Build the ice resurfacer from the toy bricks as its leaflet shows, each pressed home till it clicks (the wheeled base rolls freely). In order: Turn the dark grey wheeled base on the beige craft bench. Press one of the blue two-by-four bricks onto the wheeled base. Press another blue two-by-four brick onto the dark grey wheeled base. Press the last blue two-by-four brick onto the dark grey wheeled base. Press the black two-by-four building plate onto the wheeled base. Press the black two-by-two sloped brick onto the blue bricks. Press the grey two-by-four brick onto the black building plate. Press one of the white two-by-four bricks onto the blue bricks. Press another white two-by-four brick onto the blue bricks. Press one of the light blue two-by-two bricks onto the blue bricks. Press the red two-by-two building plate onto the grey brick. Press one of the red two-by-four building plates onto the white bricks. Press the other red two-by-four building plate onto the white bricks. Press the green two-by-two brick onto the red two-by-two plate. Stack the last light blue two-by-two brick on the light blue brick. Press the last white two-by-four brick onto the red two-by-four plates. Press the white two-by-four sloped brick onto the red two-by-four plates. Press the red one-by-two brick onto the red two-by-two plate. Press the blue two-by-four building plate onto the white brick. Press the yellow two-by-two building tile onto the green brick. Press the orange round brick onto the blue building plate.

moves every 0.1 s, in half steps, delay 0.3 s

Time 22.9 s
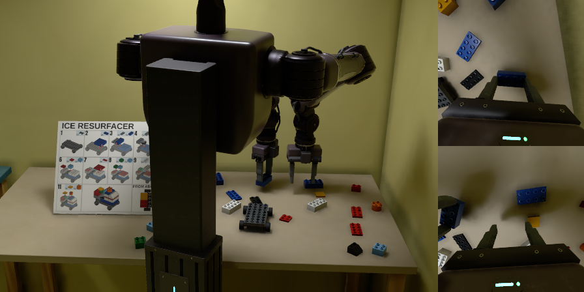C521 R575703686499600500600501501061e593588629 L541703691500600501551500586057e478595680

R511498512 L488484398500478500500
L488484398500478500500
L489484396500478500500
L490488409500482500500
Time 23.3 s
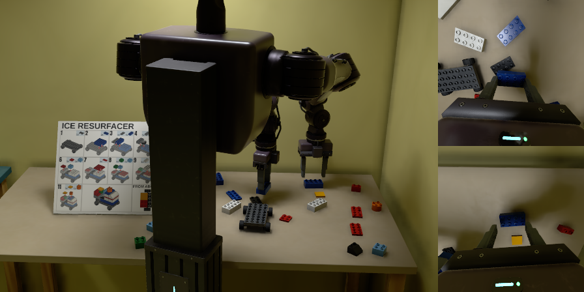C521 R585704698499600500600501505061e585595633 L539699669500600500535500593057e475595681

L492496432499486501500
L495498456499490501500
hold
hold
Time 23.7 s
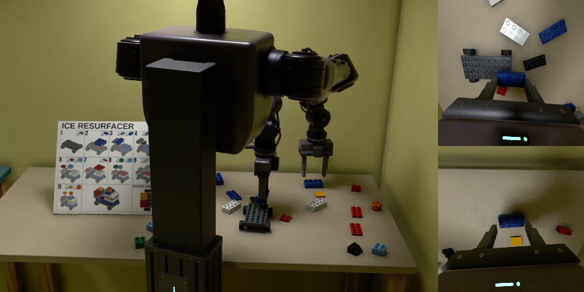C521 R585703699500600500600500505061e584595633 L537696649500600501522499598057e477599679

L497500500
Le500492503
hold
hold
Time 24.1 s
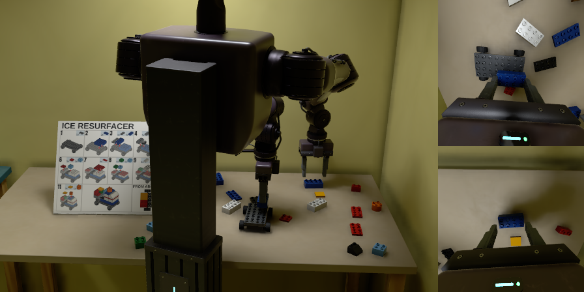C521 R586704699500600500600500504061e584595633 L536696642499600500516500599057e479601678

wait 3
R496498496
R495496494 L499500499
hold
hold
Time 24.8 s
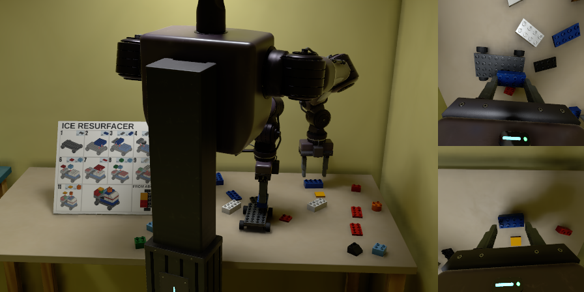C521 R585704699500600500600500504061e584595633 L536696642499600500516500599057e479600678

hold
R500512500 L497510500
R501524501 L494518500500500497500
R500526500 L496516498
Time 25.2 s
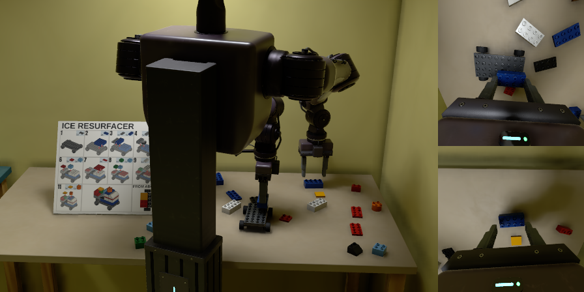C521 R585703698500600500600500504061e585595633 L536696642499600500516500599057e479600678

R497520500500500500483 L496510498
R497510497 L499504499
L500502497
R497500494 L503502497
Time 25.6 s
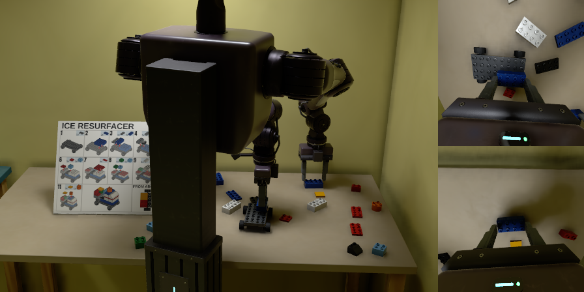C521 R586708699500600500600500504061e581598634 L536700642500600500516500599057e478602677

L504502499
L501510499
L499518499
L497524500
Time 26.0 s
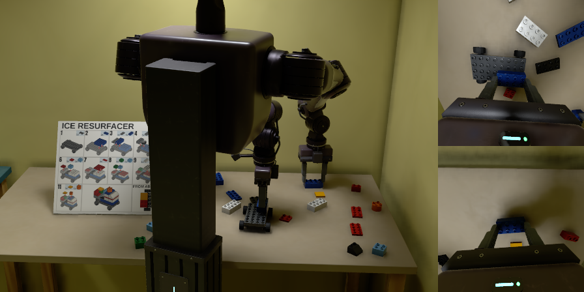C521 R585709699500600500600500504057e580600634 L536700642500600500516500599057e479602677

L497530500
hold
hold
L497514500
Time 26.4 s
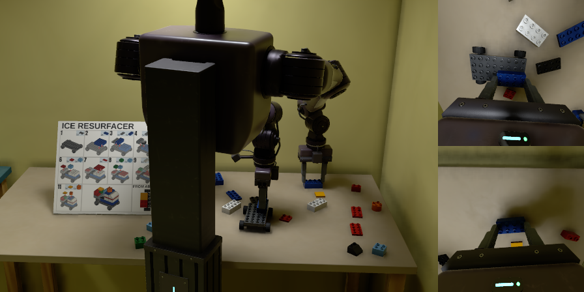C521 R585709699500600500600500504057e580600634 L536701642501600500516500599057e479603677

L497504500
L497502500
hold
L497500497
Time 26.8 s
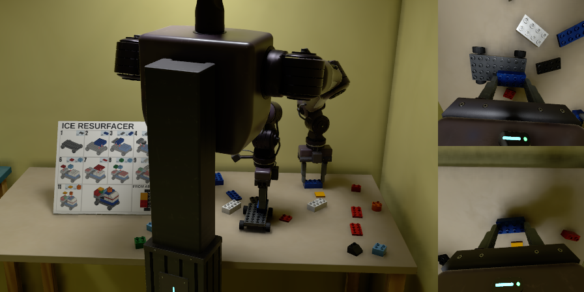C521 R585709699500600500600500504057e579600635 L536701642501600500516500599057e479603677

hold
hold
hold
L497500500500500500510
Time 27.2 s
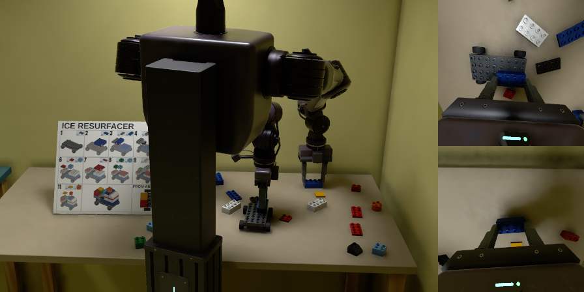C521 R585709699500600500600500504057e580600634 L536701642501600500516500599057e478603677

L497498500
hold
hold
hold
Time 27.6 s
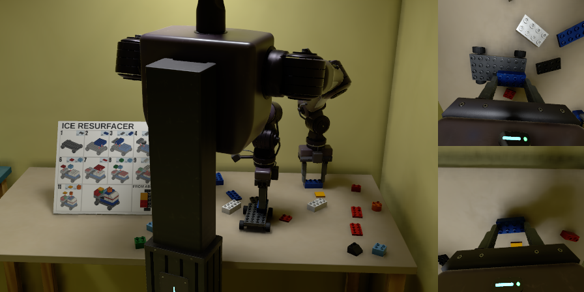C521 R585709699500600500600500504057e580600634 L536701642501600500516500599057e478603677

R497496494 L499496499
R492480488500506500500 L499472501
R483464478500516500500 L492452510500498500495e498460513
R457464453500538500500 L476462539500494500500e475456523
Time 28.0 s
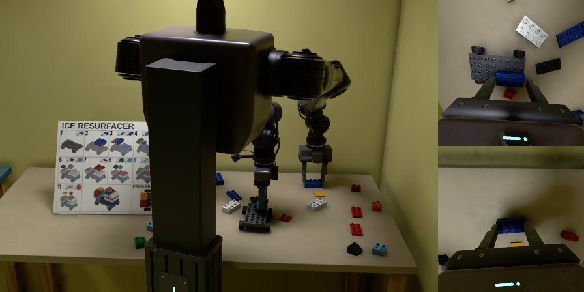C521 R585709699500600500600500504057e580600634 L536701642501600500516500599067e478603677

R430472429500560500500 L460484569500488500500
R419476423500568500500 L451502588500486500500
R414478421499572501500 L448512594500486500500
R414478421499572501500 L449516593500486500500
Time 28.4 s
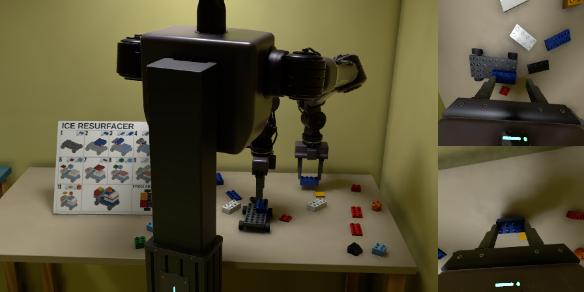C521 R579703692500600500599500483057e589594631 L533694648500600500513500599067e476596680

R416478420499572499500 L451516591500488500500
R419480417499572499500 L451514591500488500500
R420480419499574501500e502520493 L451514591500486500500e456490505
R417480421499574501500e493502507 L451516591501486501500
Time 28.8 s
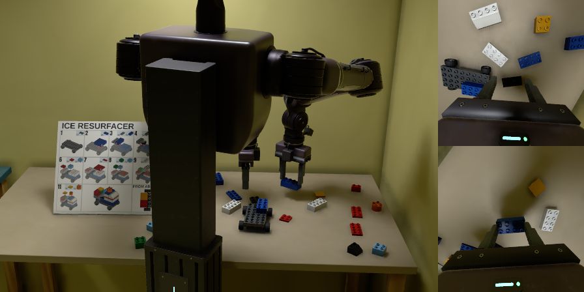C521 R563699677499600501580501440057e600596622 L523696666500600500503500600062e460595686

R417480421500572500500e481486523 L452514593501486499500
R419480420500572500500e475478531 L451514591501486499500
R424484426499568501500e467478535 L451514588500486500500
R446500447499548501500e468486530 L461512573500488500500
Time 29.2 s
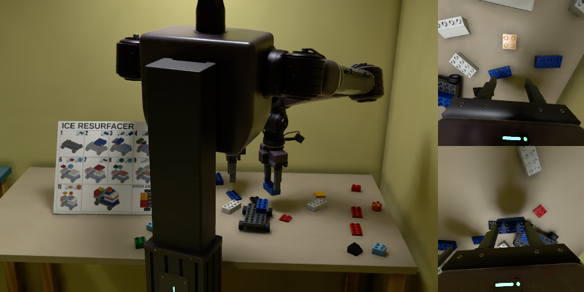C521 R545694659500600500536500407057e601599620 L513700687500600500493500600062e449593687

R470516468499528501500e479500516 L471508554501492501500
R489516485500514500500e490508507 L485504528501496501500
R499506493500504500500
hold
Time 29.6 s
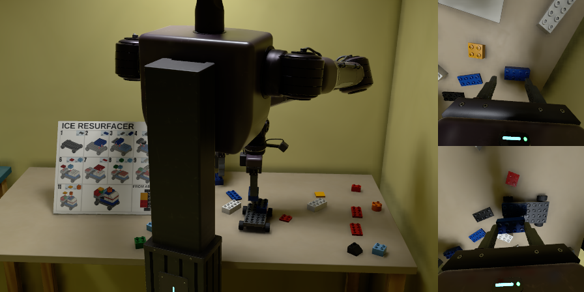C521 R528692644500600501488501401057e595595627 L502703708500600500482500598062e443593687

hold
L500498497
hold
hold
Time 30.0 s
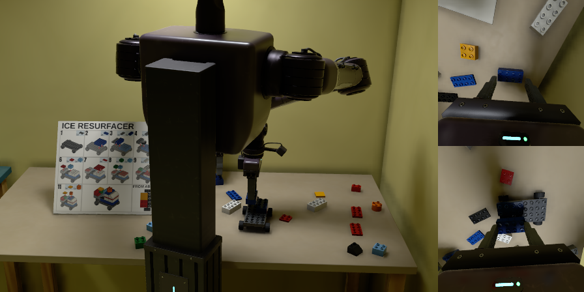C521 R527694643500600500484500401057e593596628 L501703710500600500481500598062e443593687

hold
R501500499
R503500500 L502498496
hold
L502498496
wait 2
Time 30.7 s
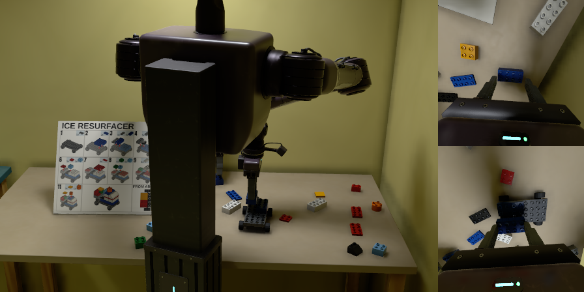C521 R528694643500600500484500401057e593596627 L501703710500600500481500598062e443593687

R499506496 L499512496
R499514493500502500500 L499524496
R500520494 L497526497
R500524497 L499520499501502499482
R500518497 L500512497
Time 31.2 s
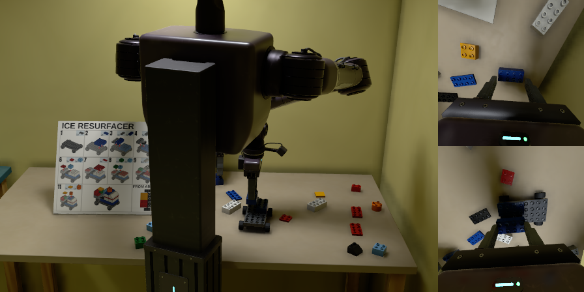C521 R528695643500600500484500401057e593596627 L501705709500600500481500598062e443594687

R502510496 L501502499500500500500
R501504499
R503504500 L500500497
hold
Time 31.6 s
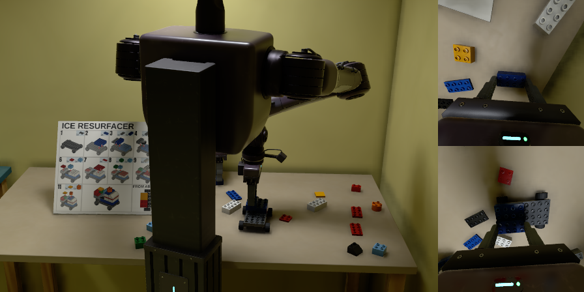C521 R528699642500600500483500401057e593599627 L501709709500600500482500598062e444596687

R503502497
R503508497
R502518496
R502524496
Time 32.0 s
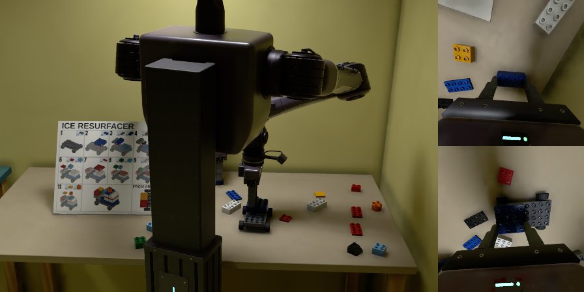C521 R528700643500600500483500401057e593599627 L501709709500600500482500598057e444596687

R502528496
R500526497
R502524496
R502514496
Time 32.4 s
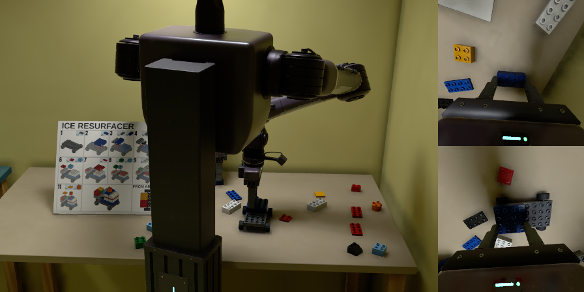C521 R528701643500600500483500401057e593600627 L501709709500600500482500598057e444597687

R502504496
R502500496
hold
hold
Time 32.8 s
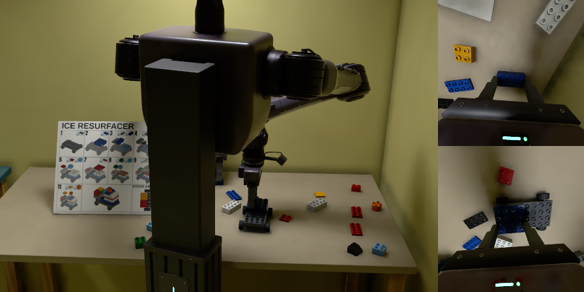C521 R528701643500600500483500401057e593600627 L501709709500600500482500598057e444597687

R500500497500500500510
R500500497500500500504
R500498497500500500510
hold
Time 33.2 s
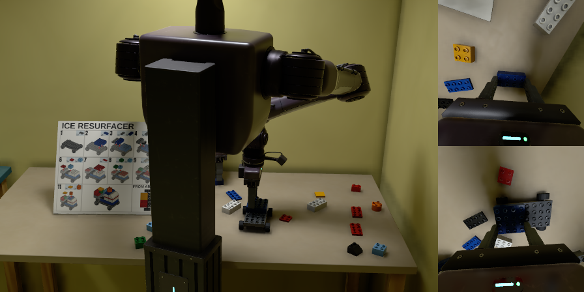C521 R528701643500600500483500401057e593600627 L501709709500600500482500598057e444597687

R501496499 L500498497
R503480500 L503480486500508500500
R511464501 L510462469500520500500
R542472502 L521462437500542500500
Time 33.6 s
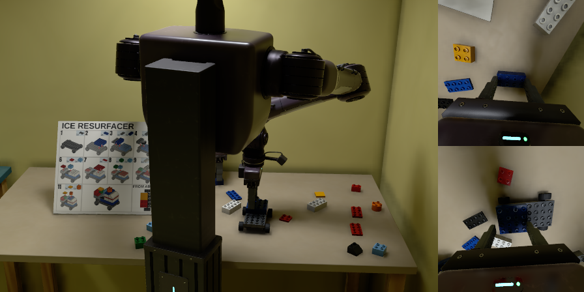C521 R528701642500600500483500401067e593600627 L501709709500600500482500598057e444596687

R571492503e548474464 L534472404500564500500
R587502507 L542478389500574500500
R593504507 L543480387501576501500e545480502
R592506508 L540480387500576500500e557480500
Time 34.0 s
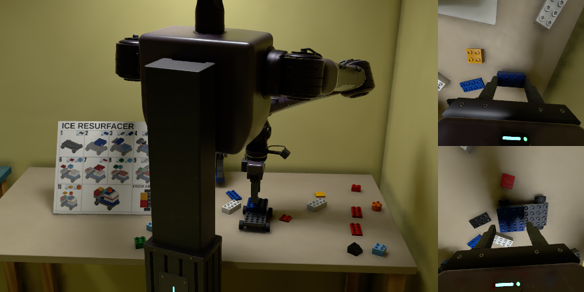C521 R532696643500600500483500401067e597597624 L503703702501600500499500600057e443593687

R586506508 L540478387500576500500
R569504507 L539480388500576500500
R548502505 L539480388500576500500
R525500501 L539480388500576500500
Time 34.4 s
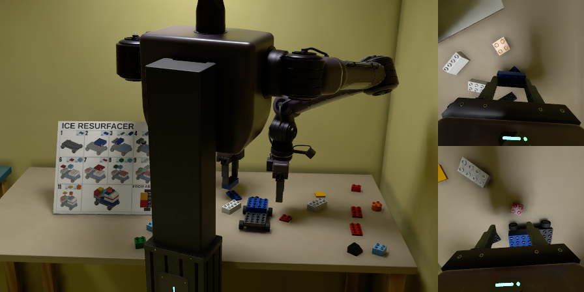C521 R552697645500600500483500401067e609592613 L513699678500600500554500584057e451588688

L539480388499576501500e588488474
L537478390499574501500e589484467
L533482397499570499500e582490460
L523500425499552499500
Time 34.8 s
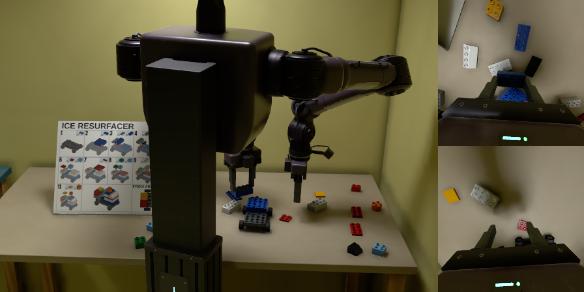C521 R563698646500600500483500401067e613590606 L520695656500600500589500546057e467586685

L513518455499530499500
L505516482499512499500
hold
hold
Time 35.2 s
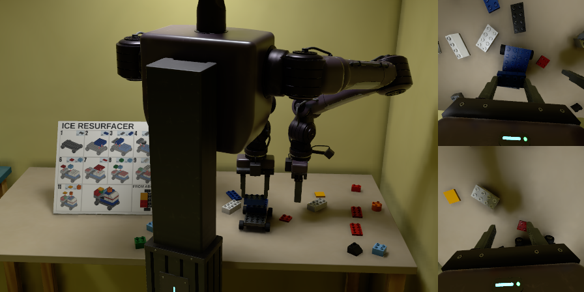C521 R564697646500600500483500401067e613590607 L529692632500600500599500489057e485584677

hold
hold
hold
hold
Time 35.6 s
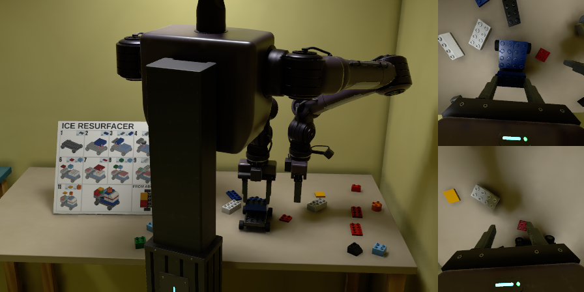C521 R564698647500600500483500401067e613590607 L530694630500600499599500484057e487586676

R496498501 L496500501
hold
hold
hold
